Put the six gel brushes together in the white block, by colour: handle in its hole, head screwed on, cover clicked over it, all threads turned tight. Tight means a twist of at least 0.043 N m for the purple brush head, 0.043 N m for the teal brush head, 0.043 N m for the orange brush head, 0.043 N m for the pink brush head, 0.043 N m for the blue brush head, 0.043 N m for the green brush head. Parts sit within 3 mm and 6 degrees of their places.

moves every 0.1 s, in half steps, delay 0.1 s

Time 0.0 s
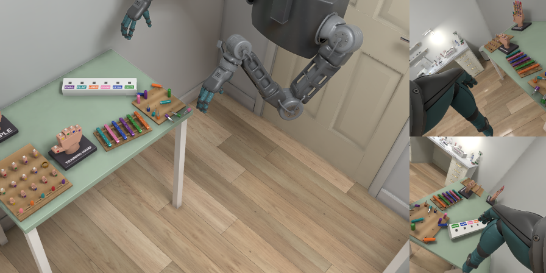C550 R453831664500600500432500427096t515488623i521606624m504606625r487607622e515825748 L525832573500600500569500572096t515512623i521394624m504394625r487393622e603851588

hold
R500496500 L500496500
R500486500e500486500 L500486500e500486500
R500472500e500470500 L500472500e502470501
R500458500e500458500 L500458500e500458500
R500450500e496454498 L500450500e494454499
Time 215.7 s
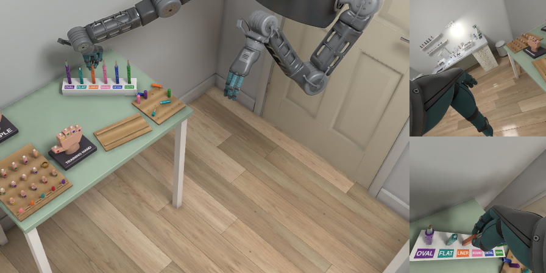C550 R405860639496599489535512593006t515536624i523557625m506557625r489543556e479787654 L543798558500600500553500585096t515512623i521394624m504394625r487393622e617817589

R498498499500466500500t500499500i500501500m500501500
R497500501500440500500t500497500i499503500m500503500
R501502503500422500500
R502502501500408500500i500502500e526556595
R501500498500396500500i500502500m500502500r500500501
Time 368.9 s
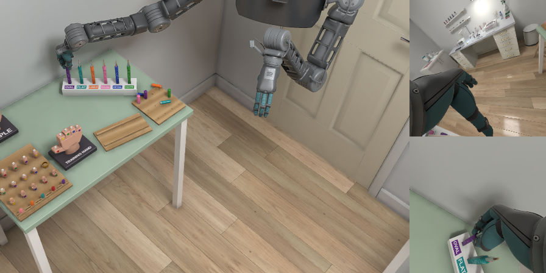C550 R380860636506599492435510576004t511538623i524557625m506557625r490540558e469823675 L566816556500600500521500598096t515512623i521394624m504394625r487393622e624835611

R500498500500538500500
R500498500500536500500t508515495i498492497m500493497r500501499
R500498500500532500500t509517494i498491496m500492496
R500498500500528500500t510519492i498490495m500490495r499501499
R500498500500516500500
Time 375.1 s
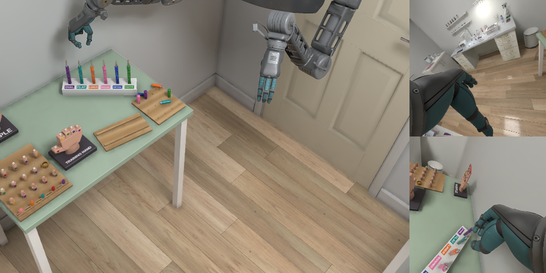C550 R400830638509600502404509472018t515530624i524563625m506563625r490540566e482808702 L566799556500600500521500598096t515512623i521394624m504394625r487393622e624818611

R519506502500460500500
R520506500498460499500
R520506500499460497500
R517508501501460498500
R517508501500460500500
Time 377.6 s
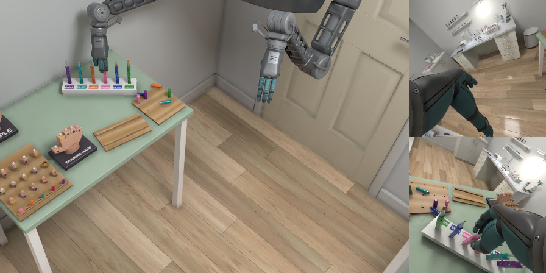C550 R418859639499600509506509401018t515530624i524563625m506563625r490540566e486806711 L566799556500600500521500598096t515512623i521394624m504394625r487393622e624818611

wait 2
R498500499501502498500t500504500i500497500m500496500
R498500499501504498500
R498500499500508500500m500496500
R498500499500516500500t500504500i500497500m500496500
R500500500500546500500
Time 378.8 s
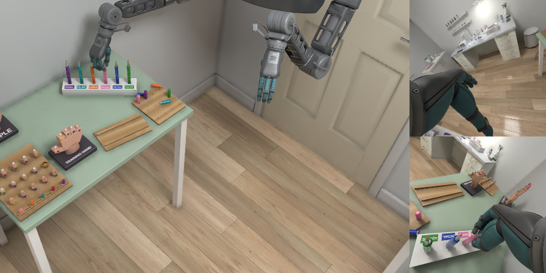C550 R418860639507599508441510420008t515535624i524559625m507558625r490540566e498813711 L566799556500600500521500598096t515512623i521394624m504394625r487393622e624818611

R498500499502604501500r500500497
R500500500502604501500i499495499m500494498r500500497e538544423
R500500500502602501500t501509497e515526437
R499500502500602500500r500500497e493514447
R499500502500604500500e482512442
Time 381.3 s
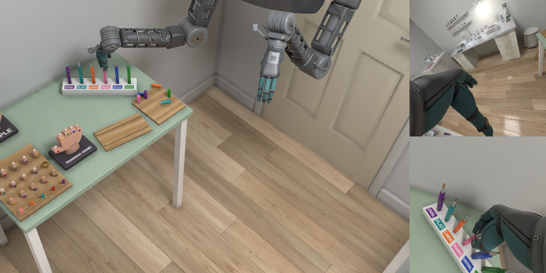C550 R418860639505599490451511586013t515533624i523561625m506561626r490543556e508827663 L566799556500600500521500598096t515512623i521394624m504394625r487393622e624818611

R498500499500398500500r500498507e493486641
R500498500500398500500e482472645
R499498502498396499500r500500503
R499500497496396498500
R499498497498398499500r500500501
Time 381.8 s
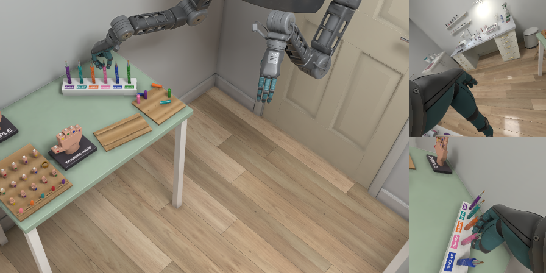C550 R418860639510600498403510522015t515532624i524561625m506563626r490540565e507823695 L566799557500600501521500598096t515512623i521394624m504394625r487393622e624818611

R497498501498398499500
R497498503498398499500
R497500501498398499500m500499500
R498500499498398499500
R497498501498398499500
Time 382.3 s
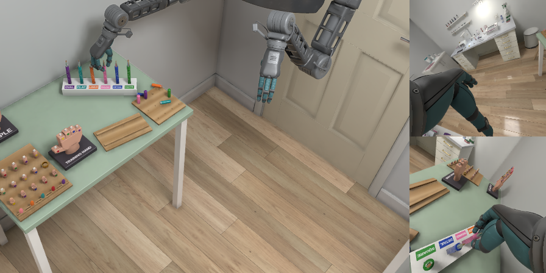C550 R418860639507599508430511429015t515532624i524561625m506563626r490540566e497810714 L566799556500600500521500598096t515512623i521394624m504394625r487393622e624818611

R497496501498398499500
R497498501498404499500
R498498499498438499500
hold
hold
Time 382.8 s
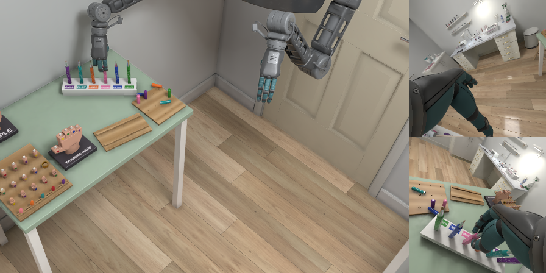C550 R418859639499600510503510401015t515532624i524561625m506562626r490540566e482799716 L566799556500600500521500598096t515512623i521394624m504394625r487393622e624818611

R500502500500500500500
hold
hold
R500500500500502500500t500505500i500495500m500495500
R500500500500504500500
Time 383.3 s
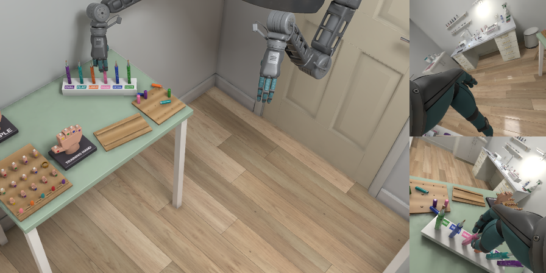C550 R418860639499600509505510401014t515532624i524561625m506562626r490540566e482799715 L566799556500600500521500598096t515512623i521394624m504394625r487393622e624818611

R498500499500506500500
R498500499500516500500t501503499m500498499
R500502500500548500500t501508497i499497498m500496497r500500498e531518509
R502502501501584498500t501511496i499496498m500495497r500500497
R502502501500602500500e563540506
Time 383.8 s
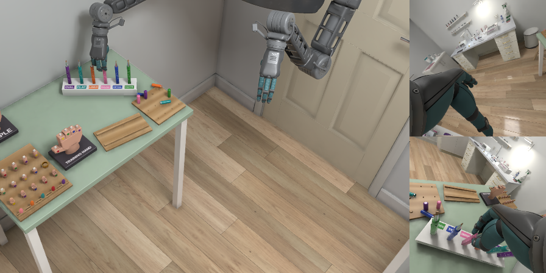C550 R417860639502600510481510402007t515536624i524557625m506558625r490540565e484800716 L566799556500600500521500598096t515512623i521394624m504394625r487393622e624818611

R498500499500606500500t501510497i499495499m499495498r500500497
R498498499500608500500r500500497
R498498499500608500500
R499500502499608502500i499495498r500500497
R500500500502608501500
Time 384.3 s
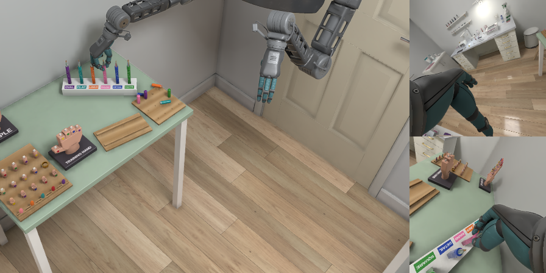C550 R418860639510599503409510459006t514536624i524557625m506558625r490540560e499813712 L566799556500600500521500598096t515512623i521394624m504394625r487393622e624818611

R500500500502608501500
R498500499502608501500t502510497r500501498
R499500502500606500500
R500500500501606498500
R500500500501608498500r500501499e484512392
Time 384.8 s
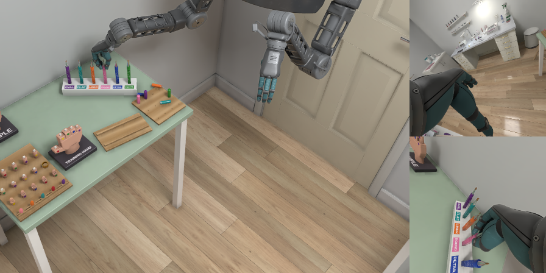C550 R417860639508599493414511550006t514536624i524557625m506558625r490541557e507825688 L566799556500600500521500598096t515512623i521394624m504394625r487393622e624818611

R500500500503608499500
R502500501503608499500
R503500499501606498500r500501499
R500500500500604500500e476474380
R499500502500598500500e483460364
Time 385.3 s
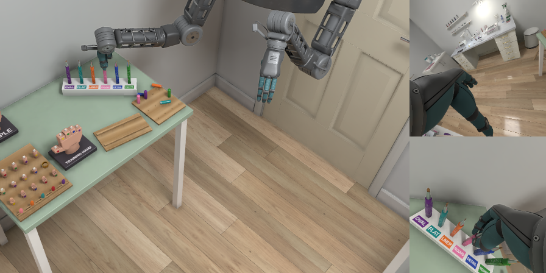C550 R417860639500599488492512599006t514536624i524557625m506558625r490543556e502825661 L566799556500600500521500598096t515512623i521394624m504394625r487393622e624818611

R503500497501566498500e490464397
hold
R501502503t501508498i499496499m500496499
Rt501506498i499497499m501497499
R498500499500500500500
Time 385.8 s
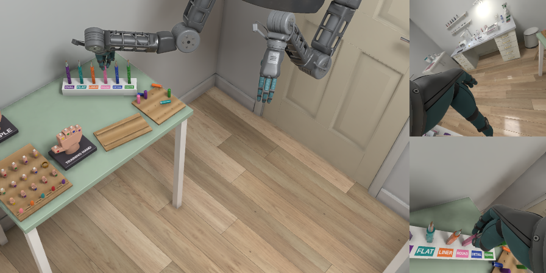C550 R417860640496599489530511595006t514536624i524557625m506558625r490543556e500819642 L566799557500600500521500598096t515512623i521394624m504394625r487393622e624818611

hold
Rt501505499i500497499m500497499
R500500500500496500500t500502500i500499500m500499500
R501498498500486500500t500499500i500501500m500501500
R501500498500454500500t500497500i500504500m500503500
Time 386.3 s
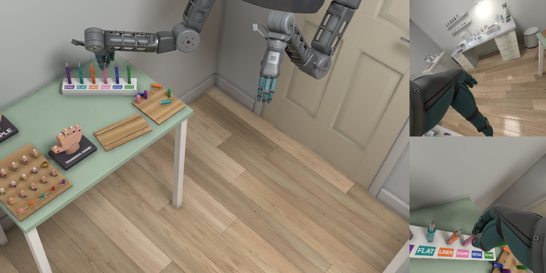C550 R417860639496599489528511595008t515535624i524558625m507558626r490543556e500819642 L566799556500600500521500598096t515512623i521394624m504394625r487393622e624818611

R500500500500420500500m500503500
R499502502500402500500
R500500500500398500500m500502500r500499503
R498500499500396500500i500501500r500498506
R500500500500396500500t500499500r500498508e532518597
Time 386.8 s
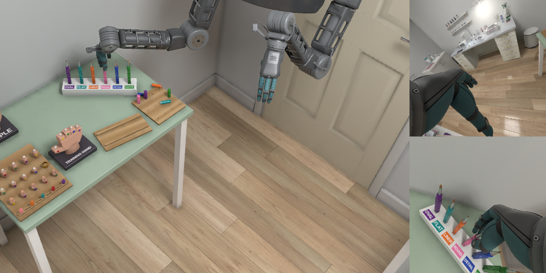C550 R417860639504599490456511589014t515533624i524561625m507562626r490542557e508826655 L566799556500600500521500598096t515512623i521394624m504394625r487393622e624818611

R499500502500398500500e512508621
R497498501500398500500r500499504e481486662
R497498501500398500500e468468667
R499500502498398499500r500500502
R501502498496398498500
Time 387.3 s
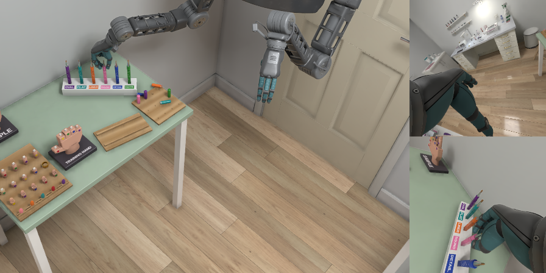C550 R417860639509600499402509518015t514532624i524562625m507562626r490540565e508825689 L566799557500600501521500598096t515512623i521394624m504394625r487393622e624817611

R501500498498398499500
R497498501498398499500
R497498501498398499500
R497498501498398499500
R497498501498398499500
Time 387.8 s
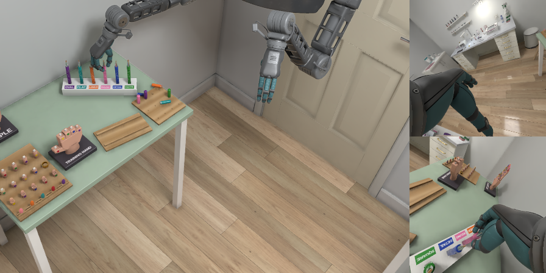C550 R418860639507599507426510433015t514532624i524562625m507562626r490541566e500813712 L566799556500600500521500598096t515512623i521394624m504394625r487393622e624818611

R497498501498398499500
R496498500498404499500
R496498498498438499500
R498498499500474500500
hold
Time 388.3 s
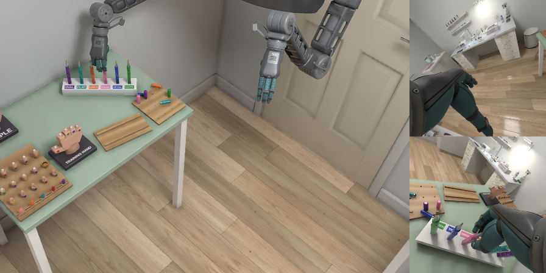C550 R417859639501600509490509401015t514532624i524562625m507562626r490541566e485801716 L566799556500600500521500598096t515512623i521394624m504394625r487393622e624818611

hold
hold
hold
R497500501
hold
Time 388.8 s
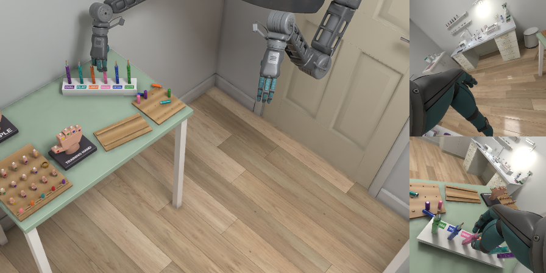C550 R418860639501600510491510401015t514532624i524562625m507562626r490541566e484800716 L566799556500600500521500598096t515512623i521394624m504394625r487393622e624818611

hold
hold
R500500500500502500500t501504500i500495500m500494500
R501502498500504500500
R501502498500506500500t500504500i500495500
R501500498500516500500i500499499m500499499
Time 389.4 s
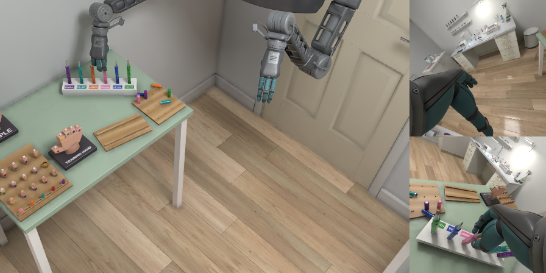C550 R417860639501600510489510401010t515534624i524559626m507558626r490541566e484801716 L566799556500600500521500598096t515512623i521394624m504394625r487393622e624818611

R500500500500550500500t501506498i499498499m499498498r500500498e533520506
R501502503500584500500t502510496i499496498m499496497r500500497
R502502501500602500500t502510496
R500500500500606500500i499494498m500496498r500500497e563556471
R498498499500606500500t501508498m500496499r500500497
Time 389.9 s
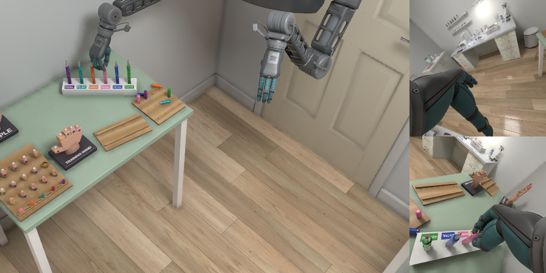C550 R418860639506599508442510419006t515537623i524558625m506557624r490541563e493806717 L566799556500600500521500598096t515512623i521394624m504394625r487393622e624818611

R498500499499608502500
R498500499499608502500r500500497
R500500500500608500500
R500500500501608498500
R500500500503608499500t502509497m500497499r500501497e501532398
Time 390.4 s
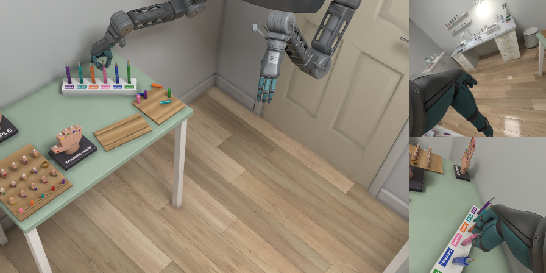C550 R417860639510599498401510501006t514536624i524558625m506556625r490541559e506822699 L566799556500600500521500598096t515512623i521394624m504394625r487393622e624817611

R500500500503606499500
R500500500502606501500
R501500498500608500500r500501499
R501500498501606498500e471492396
R500500500501604498500
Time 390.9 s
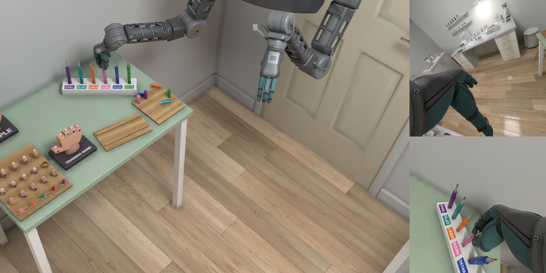C550 R417860639505599490443511582006t515537623i524558625m506556625r490542556e506827672 L566799556500600500521500598096t515512623i521394624m504394625r487393622e624818611

R499498502501600498500e470478399
R500498500500602500500e479464369
R501498498501602498500e479446353
R504500495501570498500e482452396
R503500499503530499500
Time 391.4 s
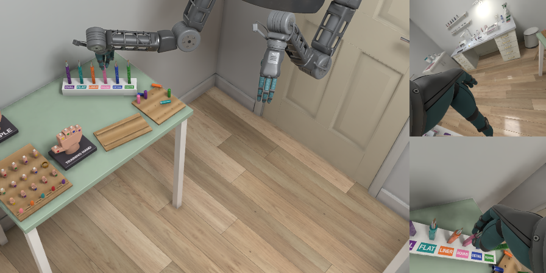C550 R417860640496599489531512594006t515536624i524558625m506556625r490542556e499819641 L566799556500600500521500598096t515512623i521394624m504394625r487393622e624818611

hold
hold
hold
R499500497500496500500t501504499i499497499m500499499
R498500499500486500500t499500500i500499500m500499500e509500489
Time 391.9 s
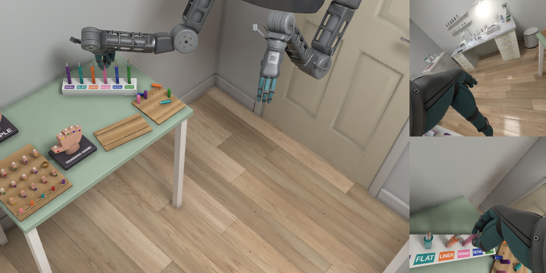C550 R417860640495599490543511589006t515536624i524558625m506556625r490542556e498816636 L566799556500600500521500598096t515512623i521394624m504394625r487393622e624818611

R498500499498452499500t500498500i500502500m500502500
R499500497498416499500t500497500i500503500m500503500
R502500501500398500500
R499500502502394501500t500499500
R498500499500392500500m500503500r500499503e548538589
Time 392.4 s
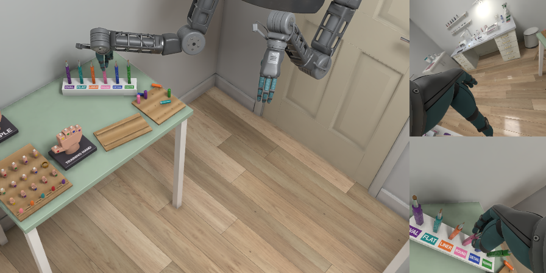C550 R417860639500599489494511599011t515533624i524561625m506559625r490542556e507822642 L566799556500600500521500598096t515512623i521394624m504394625r487393622e624818611

R500500500500392500500t500499500r500499505
R502500501500392500500r500498506
R501500498498394499500r500499506e525514603
R498500499498394499500r500499505
R497500501500394500500i500501500
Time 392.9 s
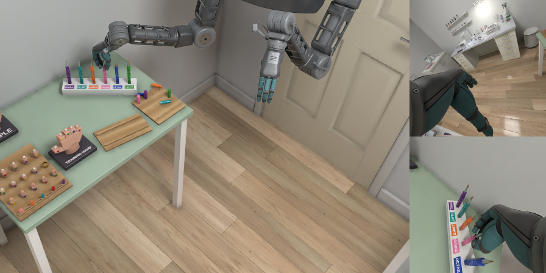C550 R418860639509599494415510552014t515532624i524561625m506562625r490540562e516829666 L566799556500600500521500598096t515512623i521394624m504394625r487393622e624818611

R499500502498392499500r500500502
R500500500498392499500e470476613
R497498501497394501500e447456630
R497500501498394499500t500499501m500501501
R499500497499392497500m501502501
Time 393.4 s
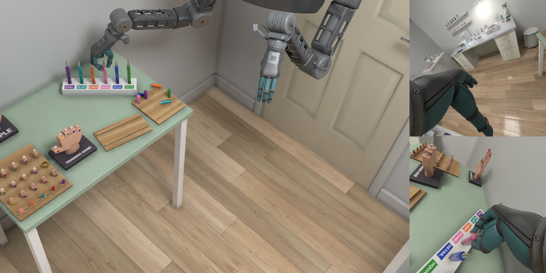C550 R418860640509600504409510460014t515532624i524562625m506561625r490540566e511824695 L566799556500600500521500598096t515512623i521394624m504394625r487393622e624817611

R500500496499392497500
R500498500498394499500
R499498502498400499500e429460513
R497498501498436499500
R498498499498474499500
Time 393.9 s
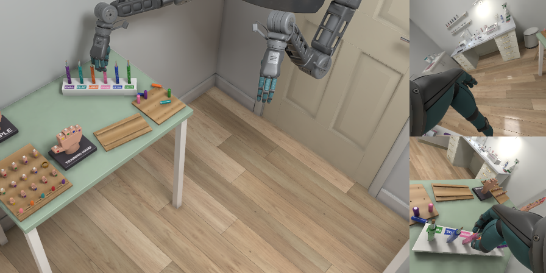C550 R418860639502599510471510405016t514531625i524562625m507562625r490540566e493811709 L566799556500600500521500598096t515512623i521394624m504394625r487393622e624818611

hold
hold
R496502498500502500500t501506500i500495500m500495500
R499502497500504500500
R501502498501508498500i500495500m500495500
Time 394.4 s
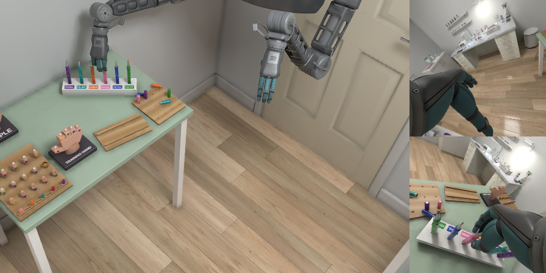C550 R417860639501600509490509401015t515532625i524562625m507562626r490540566e490810709 L566799556500600500521500598096t515512623i521394624m504394625r487393622e624818611

R500500500500516500500t500504499i499499500m500498499
R498500499500548500500t501508497i499497499m499497498r500500498
R500502500500584500500t501512496i499496498m499496498r500500497
R502502501500602500500i499495498
R500500500500606500500i499494498r500500497e569548456
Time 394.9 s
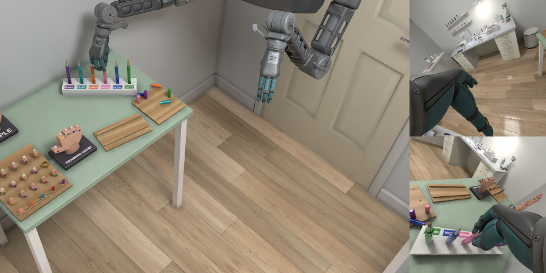C550 R417860639505600509458510410006t514537624i524559626m506557625r490540564e497814708 L566799556500600500521500598096t515512623i521394624m504394625r487393622e624818611

R498500499500608500500i498493498m500496498r500500497
R498500499500608500500
R500500500502606501500t503510497r500500497
R500500500502606501500e515522432
R500500500502608501500r500501497e476502470
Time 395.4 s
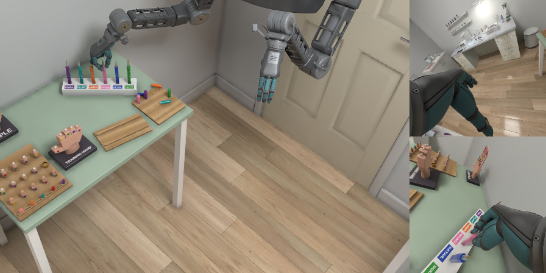C550 R417860639510599500402510482005t514537624i524559625m506557625r490540560e512825692 L566799556500600500521500598096t515512623i521394624m504394625r487393622e624818611

R498500504502608501500e462498468
R498500505502608501500
R500500500500608500500m500497499r500501499e480508402
R502500496500608500500
R500500500500606500500
